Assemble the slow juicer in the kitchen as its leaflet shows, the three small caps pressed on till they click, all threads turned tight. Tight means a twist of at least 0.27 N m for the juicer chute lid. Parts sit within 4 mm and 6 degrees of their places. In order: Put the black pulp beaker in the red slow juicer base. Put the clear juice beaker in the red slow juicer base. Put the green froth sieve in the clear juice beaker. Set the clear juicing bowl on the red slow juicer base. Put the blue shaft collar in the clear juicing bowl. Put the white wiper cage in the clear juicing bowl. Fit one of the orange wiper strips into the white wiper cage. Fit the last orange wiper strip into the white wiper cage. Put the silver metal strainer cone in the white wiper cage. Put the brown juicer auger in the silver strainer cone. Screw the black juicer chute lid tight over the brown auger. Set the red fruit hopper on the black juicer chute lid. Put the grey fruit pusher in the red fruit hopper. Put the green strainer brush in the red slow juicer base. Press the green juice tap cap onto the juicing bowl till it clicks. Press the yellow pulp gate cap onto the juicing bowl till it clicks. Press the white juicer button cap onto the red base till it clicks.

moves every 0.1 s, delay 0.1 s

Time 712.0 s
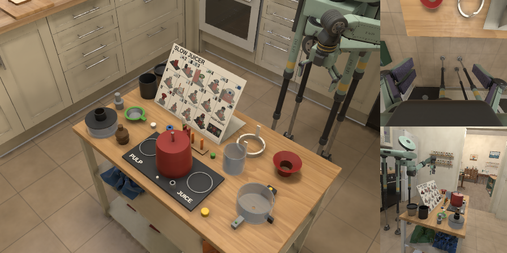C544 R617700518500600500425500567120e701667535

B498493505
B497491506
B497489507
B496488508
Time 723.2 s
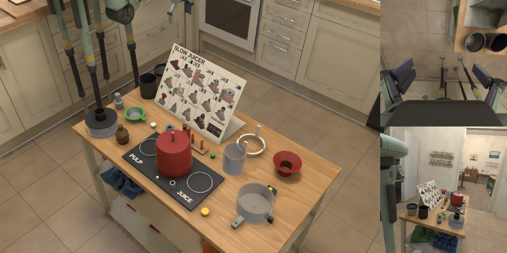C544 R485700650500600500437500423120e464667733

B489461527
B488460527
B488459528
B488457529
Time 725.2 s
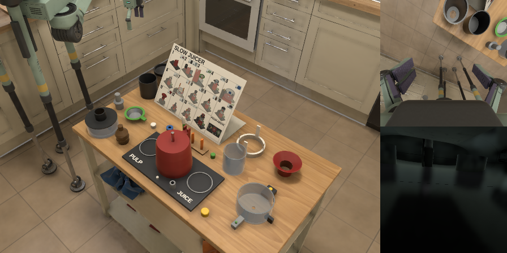C544 R431700638500600500477500403120e375667703

B486451533
B487450534
B487450534
B487450534
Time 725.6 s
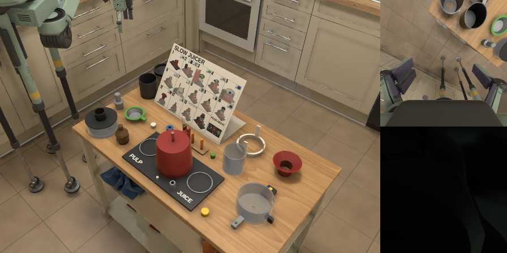C544 R420700631500600500486500401120e359667691

B487452533
B487452533
B486452532
B486453532
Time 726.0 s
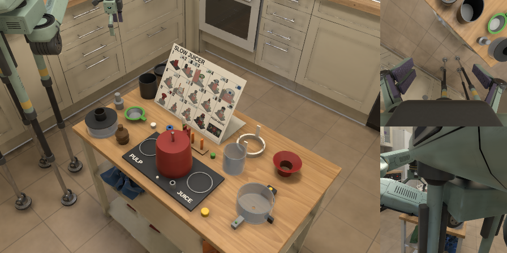C544 R410700624500600500496500400120e343667678

B487453532
B488454532
B488453531
B487454531
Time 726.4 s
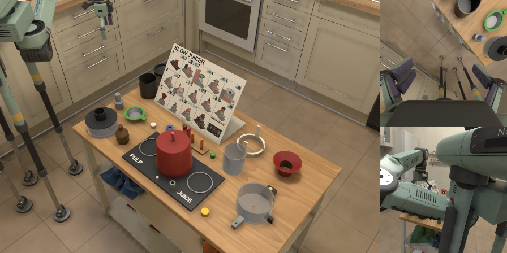C544 R401700617500600500505500400120e329667664

B487455531
B488457530
B488457529
B488457529
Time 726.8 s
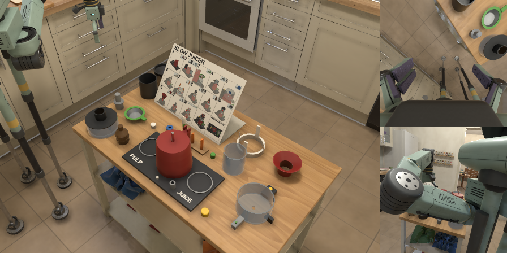C544 R393700609500600500514500401120e317667650

B488458528
B489461527
B489461527
B490463525
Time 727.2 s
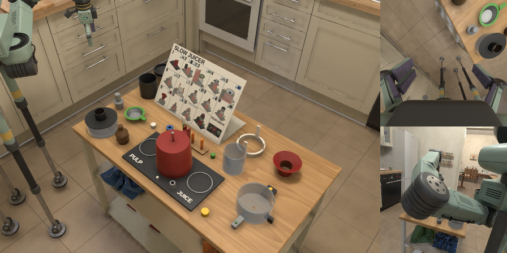C544 R386700601500600500522500402120e308667635

B490463524
B490464525
B490466524
B491467522
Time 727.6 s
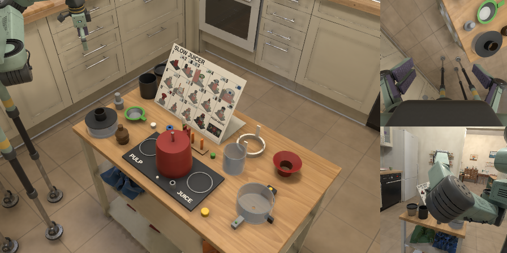C544 R381700593500600500529500404120e300667622

B491468521
B491469521
B492472520
B492473519
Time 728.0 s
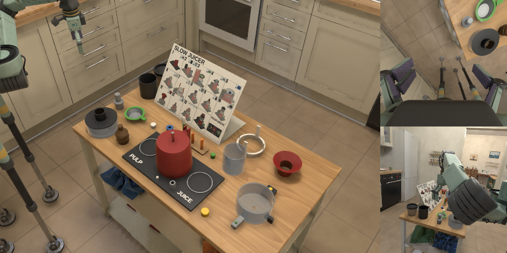C544 R377700587500600500534500406120e294667610

B492474518
B493476516
B494477515
B494478515
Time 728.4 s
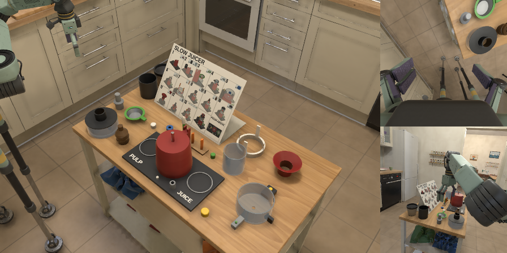C544 R374700581500600500540500408120e290667600

B494480514
B494482512
B495483511
B496485510
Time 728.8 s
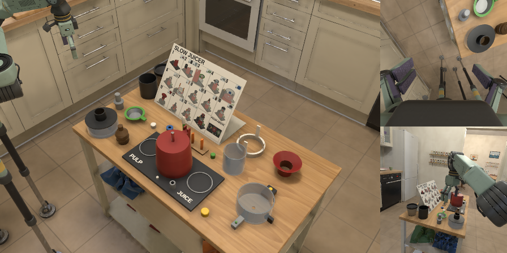C544 R372700577500600500543500410120e287667592

B496487509
B496489508
B497490507
B498492506
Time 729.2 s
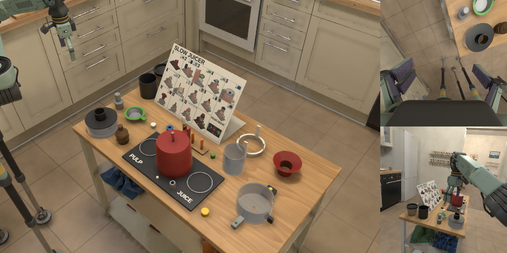C544 R370700573500600500546500411120e285667587

B498493504
B498495503
hold
B500499501
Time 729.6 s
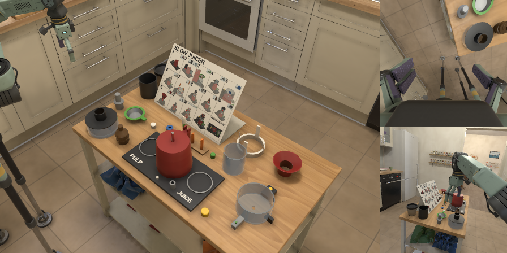C544 R370700571500600500547500412120e285667584

B500498501
B500496503
B500493506
B501490508
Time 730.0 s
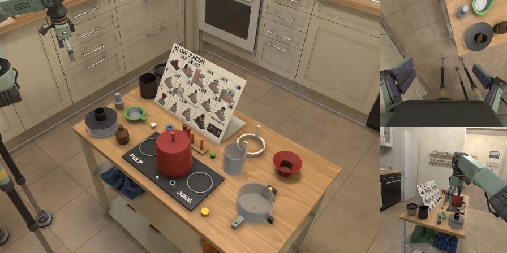C544 R369700571500600500547500412120e285667583

B501487510
B501484512
B501481514
B502477517
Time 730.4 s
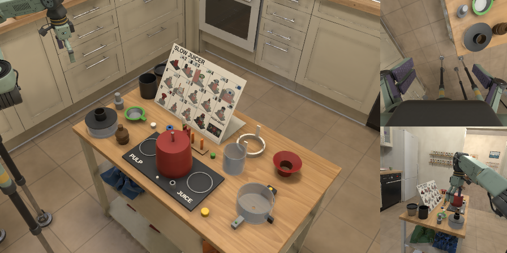C544 R370700570500600500550500413120e284667579

B502475519
B502472521
B502471522
B503469524
